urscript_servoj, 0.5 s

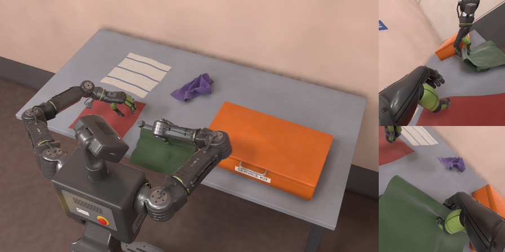R joints 95 20 -108 104 53 -71 93, 498 -12 32, -2 0 -100, 100 4 -2, 11, tips 16 38 121, 20 61 125, 4 67 123, -12 69 121, -27 76 109. L joints 72 57 -79 74 142 -54 -72, 554 238 70, 9 -42 -90, -39 82 -42, 41, tips 15 -19 124, 21 -75 125, 4 -74 125, -12 -75 122, -28 -77 109. Torso joints 336. Base. Camera -629 -660 1562, 61 29 -74, 41 -91 -2
servoj([1.6597, 0.3480, -1.8826, 1.8199, 0.9277, -1.2398, 1.6231]) # right
rq_move(227) # right
set_thumb([0.016, 0.038, 0.121]) # right
set_index([0.020, 0.061, 0.125]) # right
set_middle([0.004, 0.067, 0.123]) # right
set_ring([-0.012, 0.069, 0.121]) # right
set_little([-0.027, 0.076, 0.109]) # right
servoj([1.2597, 0.9912, -1.3808, 1.2903, 2.4776, -0.9473, -1.2557]) # left
rq_move(147) # left
set_thumb([0.015, -0.019, 0.124]) # left
set_index([0.021, -0.075, 0.125]) # left
set_middle([0.004, -0.074, 0.125]) # left
set_ring([-0.012, -0.075, 0.122]) # left
set_little([-0.028, -0.077, 0.109]) # left
set_torso([0.336])
set_base([0.000, 0.000, 0.0000])

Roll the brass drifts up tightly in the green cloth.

servoj([1.6624, 0.3484, -1.8814, 1.8222, 0.9280, -1.2425, 1.6234]) # right
rq_move(255) # right
set_thumb([0.019, 0.060, 0.112]) # right
set_index([0.020, 0.041, 0.119]) # right
set_middle([0.004, 0.062, 0.123]) # right
set_ring([-0.012, 0.064, 0.120]) # right
set_little([-0.027, 0.073, 0.109]) # right
servoj([1.2594, 0.9917, -1.3807, 1.2912, 2.4776, -0.9469, -1.2558]) # left
set_middle([0.004, -0.075, 0.125]) # left
set_ring([-0.012, -0.074, 0.122]) # left
